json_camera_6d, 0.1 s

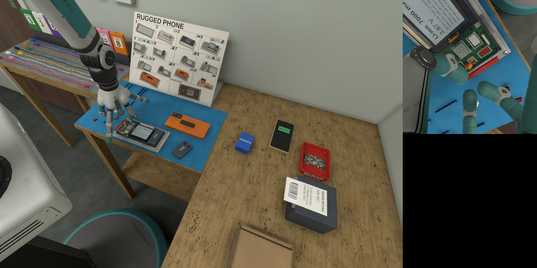R -297 -61 735, -4 62 78, -91 -35 23, 19, tips 0 -17 132, 111 -36 131, 10 14 132, -11 14 132, -111 -36 131. Base. Camera 604, 4 -62 -79
{"arm": {"position": [-0.297, -0.061, 0.735], "rotation": [-0.413, 0.702, -0.580, -0.910, -0.349, 0.225], "gripper": 0.019, "thumb": [0.000, -0.017, 0.132], "index": [0.111, -0.036, 0.131], "middle": [0.010, 0.014, 0.132], "ring": [-0.011, 0.014, 0.132], "little": [-0.111, -0.036, 0.131]}, "base": [0.000, 0.000, 0.000]}

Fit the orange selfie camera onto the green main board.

{"arm": {"position": [-0.293, -0.060, 0.746], "rotation": [-0.483, 0.671, -0.562, -0.874, -0.403, 0.270], "gripper": 0.015, "thumb": [0.000, -0.014, 0.131], "index": [0.113, -0.036, 0.129], "middle": [0.008, 0.012, 0.131], "ring": [-0.009, 0.012, 0.131], "little": [-0.113, -0.036, 0.129]}, "base": [0.000, 0.000, 0.000]}
